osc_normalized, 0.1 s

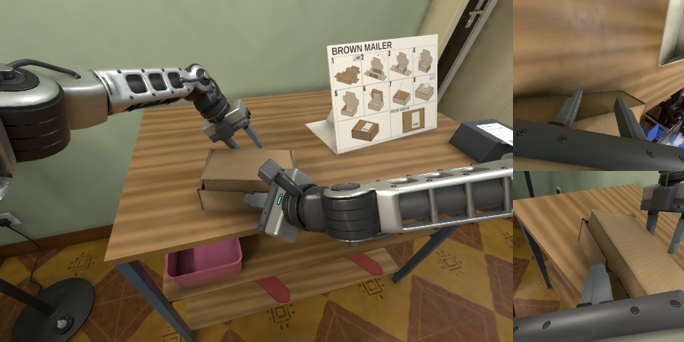R 412 11 74, 56 61 -56, 82 -33 47, 0. L 604 19 64, 4 -55 -84, -7 -84 54, 51. Base. Head 0 42. Camera 124 0 413, 74 0 -67, 0 -100 0

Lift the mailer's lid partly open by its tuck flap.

[0.028, 0.003, 0.003, 0.000, 0.000, 0.000, 1.00, 0.000, 0.000, 0.000, 0.000, 0.000, 0.000, 0.08, 0.000, 0.000, 0.000, 0.000, 0.000]
